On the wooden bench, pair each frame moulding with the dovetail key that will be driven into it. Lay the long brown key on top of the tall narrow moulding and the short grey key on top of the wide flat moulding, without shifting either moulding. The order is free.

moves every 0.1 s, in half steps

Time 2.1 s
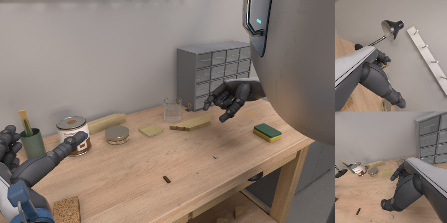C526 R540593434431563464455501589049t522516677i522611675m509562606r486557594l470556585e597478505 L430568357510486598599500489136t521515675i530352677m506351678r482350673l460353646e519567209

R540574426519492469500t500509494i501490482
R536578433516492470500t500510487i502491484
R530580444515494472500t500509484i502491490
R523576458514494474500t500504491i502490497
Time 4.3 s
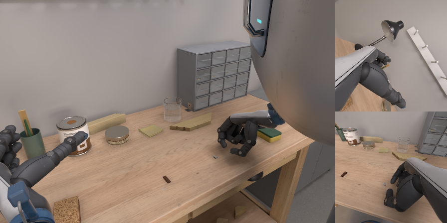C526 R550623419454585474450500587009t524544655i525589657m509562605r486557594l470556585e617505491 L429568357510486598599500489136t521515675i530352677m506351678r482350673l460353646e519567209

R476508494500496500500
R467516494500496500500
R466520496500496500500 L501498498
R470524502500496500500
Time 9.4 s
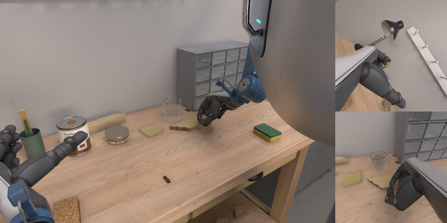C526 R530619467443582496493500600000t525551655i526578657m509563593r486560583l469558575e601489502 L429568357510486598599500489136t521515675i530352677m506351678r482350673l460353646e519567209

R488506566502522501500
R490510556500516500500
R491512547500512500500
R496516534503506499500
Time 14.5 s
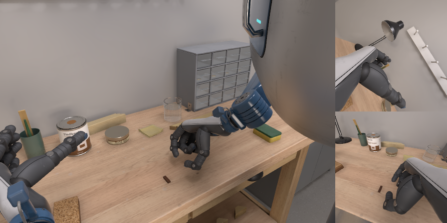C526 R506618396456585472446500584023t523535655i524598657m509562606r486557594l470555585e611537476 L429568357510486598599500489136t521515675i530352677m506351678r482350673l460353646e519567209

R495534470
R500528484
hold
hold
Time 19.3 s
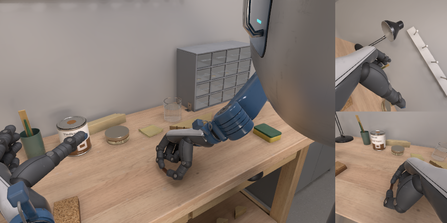C526 R493622394455585472447500585012t524542654i525588657m509562595r486559585l469558576e606547470 L429568357510486598599500489136t521515675i530352677m506351678r482350673l460353646e519567209

R463466544502520501500
R452472556501526503500
R446478564501528503500t500504499i500497499
R438482574501532503500i501496499m500500499l500500499
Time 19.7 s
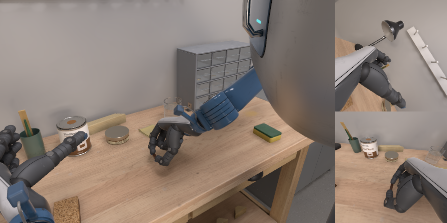C526 R484617405450584479462500592012t524542655i525588656m509562596r486559585l470557577e602548469 L429568357510486598599500489136t521515675i530352677m506351678r482350673l460353646e519567209

R434484578502536501500m500500498r500500499l500501499
R430486580502538501500r500500498l500501498e453536477
R429488582502538501500m500500498e447538476
R428492584502538501500r500501498
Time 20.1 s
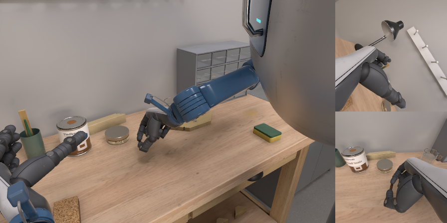C526 R470614422446584492486500599012t524542655i525588657m509562594r486559584l469558576e594554466 L429568357510486598599500489136t521515675i530352677m506351678r482350673l460353646e519567209

R428492584502538501500
R426492583504538502500e454560433
R426494583504538502500e463578394
R430498580502538501500e460588367
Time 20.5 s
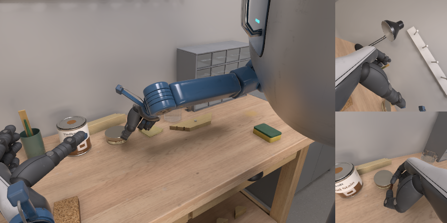C526 R454613440445583506511500599012t524542655i525588657m509562593r486560583l469558575e586565454 L429568357510486598599500489136t521515675i530352677m506351678r482350673l460353646e519567209

R429496582501538503500e441582360
R430498580504538502500e421572358
R431500579505538503500e404558365
R436504573505536503500e395538394
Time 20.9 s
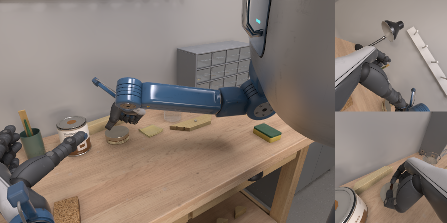C526 R440613457448583519535501594012t524542655i525588657m509562593r486560583l469558575e572579428 L429568357510486598599500489136t521515675i530352677m506351678r482350673l460353646e519567209

R439502567504532502500e394518430
R446502562504528502500e402502468
R452504556504522502500
R460506549
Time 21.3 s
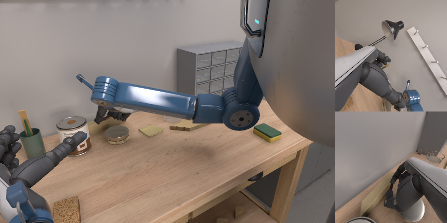C526 R428614471452583529552500585012t524542655i525588657m509562593r486560583l469558575e554581420 L429568357510486598599500489136t521515675i530352677m506351678r482350673l460353646e519567209

R467508541
R477514531
R484518521
R493518510
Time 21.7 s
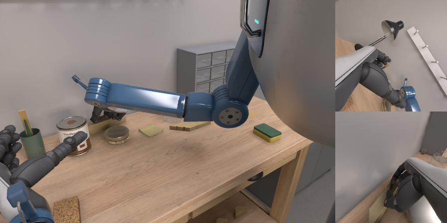C526 R423618478452582530553500584012t524542655i525588657m509562593r486560583l469558575e548579421 L429568357510486598599500489136t521515675i530352677m506351678r482350673l460353646e520567209

R498514504
R503510499
Rt501503499i500497499
Rm500500502r500499501l501500501
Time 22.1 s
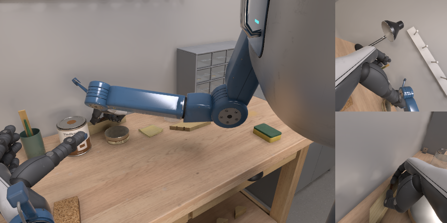C526 R422620478452582531553500585012t524542655i525588657m509562593r486560583l469558575e547579421 L429568357510486598599500489136t521515675i530352677m506351678r482350673l460353646e519567209

R501498498r500499502l501499502
Rm500500502
Rt500502499i500499499l500500501
Rt500500499i501500500m500500499r500501498l500501499
Rt500499500i500501500
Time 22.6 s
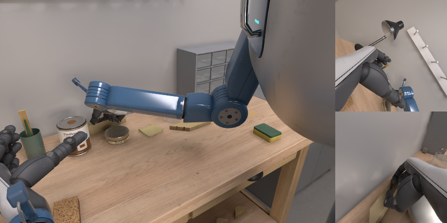C526 R422620478452582531553500585012t524542655i525588657m509562595r486559585l469557577e547579421 L429568357510486598599500489136t521515675i530352677m506351678r482350673l460353646e519567209

Ri500501500
Rt500498500i499502500m500500499
Rt500498500
Rt499495500i499505500m500500501r500500501
Rt499493501i499510500m500499506r500498504l501498503
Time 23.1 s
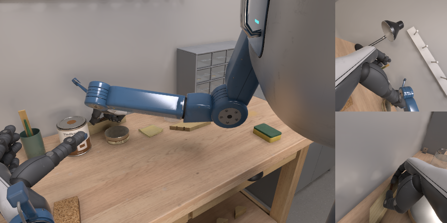C526 R422620478452582531553500585016t524539655i525590657m509562594r486560583l469558576e547579421 L429568357510486598599500489136t521515675i530352677m506351678r482350673l460353646e519567209

Rt500495500i499511499m500500508r500497505l501498504
Rt500497501i499509500m500500508r500497505l501498504
Rt500499500m500500506r500498504l501498504
Ri500499500r500500503
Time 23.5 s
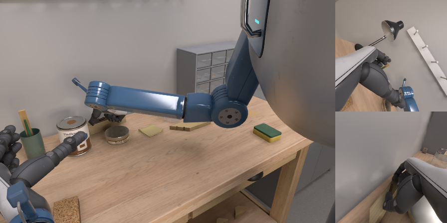C526 R422620478452582531553500585026t524534655i523601656m509562603r486556589l470555580e547579421 L429568357510486598599500489136t521515675i530352677m506351678r482350673l460353646e519567209

Rt500500499r500500503l500500503
Rt500501499i500499500r499501504l500501503
R502496501t500502500
R502494501t500505499i500497499m500500499r500501500l500501500
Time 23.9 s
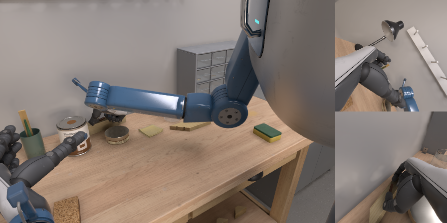C526 R422620478452582531553500585025t524534654i524600656m509562605r486557594l470555584e547579421 L429568357510486598599500489136t521515675i530352677m506351678r482350673l460353646e519567209

R503486499t501508499i501494499m500500496r500500496l501500496
R504476497t500508498i501493498m500500495l501501496
R506462497t500497501i500501501m500500502r500500502l500500501
R510450494r500500503e498498508
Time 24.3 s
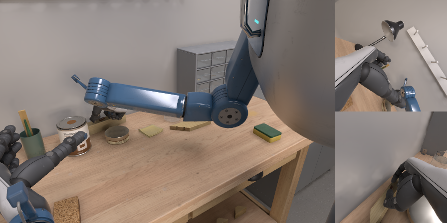C526 R422616478452582531553500585015t524542653i524594655m509561601r486557591l470556581e548579421 L429568357511486598599500489136t521515675i530352677m506351678r482350673l460353646e519567209

R521436486t499491502i499506502e507498508
R535426478t498491505i498507505r500500501e516502504
R552422471t497490511i498505509e528504499
R565426462t496491516i499507515e535510480
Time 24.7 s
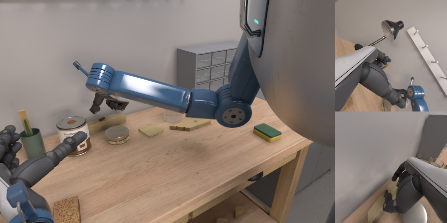C526 R427604475452582530553500585029t523531657i523602659m509562605r486557593l469556584e552580422 L429568357511486598599500489136t521515675i530352677m506351678r482350673l460353646e519567209

R569436460t499494515i499509517e539512469
R565450460t502494511e535514455
R556460467t502496506e530510464
R546472473t503496503i500501501
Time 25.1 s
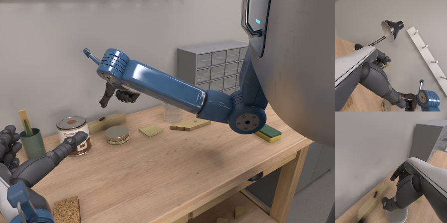C526 R442591466451582530553500585045t522520676i521613678m509562605r486557594l469556584e561582415 L430568357511486598599500489136t521515675i530352677m506351678r482350673l460353646e519567209

R532482483t499499501
R515492492
R505498498
hold
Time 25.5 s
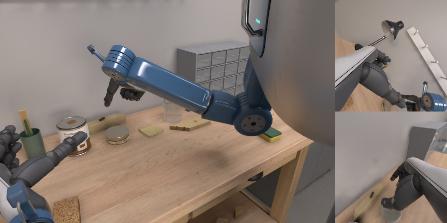C526 R446589464452582531553500585046t522519677i521613678m509562605r486557594l469556584e563583414 L429568357511486598599500489136t521515675i530352677m506351678r482350673l460353646e519567209

hold
hold
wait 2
R504498500
hold
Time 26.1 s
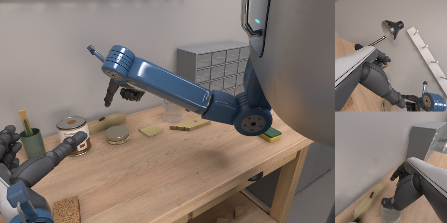C526 R446589464452582531554500584046t521519677i521613678m509562605r486557594l469556584e563583414 L429568357510486598599500489136t521515675i530352677m506351678r482350673l460353646e519567209

hold
hold
hold
hold
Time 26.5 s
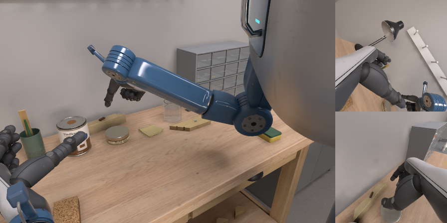C526 R446589464452582531554500584046t521519677i521613678m509562605r486557594l469556584e564583414 L429568357510486598599500489136t521515675i530352677m506351678r482350673l460353646e519567209

hold
hold
hold
hold
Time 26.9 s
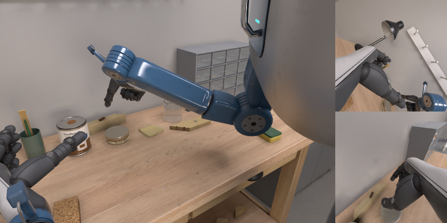C526 R446589464452582531554500584046t521519677i521613678m509562605r486557594l469556584e564583414 L429568357510486598599500489136t521515675i530352677m506351678r482350673l460353646e519567209

done
